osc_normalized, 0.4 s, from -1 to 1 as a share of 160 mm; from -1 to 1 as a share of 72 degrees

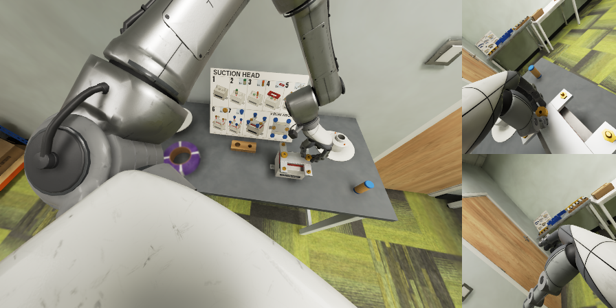R 378 -478 326, 94 30 -17, 31 -95 6, 104, tips 9 -10 133, 25 112 135, 7 113 135, -11 113 131. L 545 2 118, 0 0 -100, -28 96 0, 17, tips 16 -34 134, 26 -66 135, 7 -67 135, -11 -47 60. Base. Head 38 57. Camera 110 41 620, 43 34 -83, 62 -79 0

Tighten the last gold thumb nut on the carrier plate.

[0.000, 0.000, 0.000, 0.000, 0.000, 0.000, -1.00, 0.000, 0.000, 0.000, 0.000, 0.000, 0.000, 0.000, 0.000, 0.000, 0.000, 0.000, 0.000, -0.002, 0.001, -0.001, -0.002, -0.002, 0.022, 0.64, 0.006, 0.107, 0.031, 0.012, -0.055, 0.016, 0.000, -0.048, 0.016, 0.000, 0.000, 0.000, 0.000, 0.000, 0.000, 0.000, 0.000]
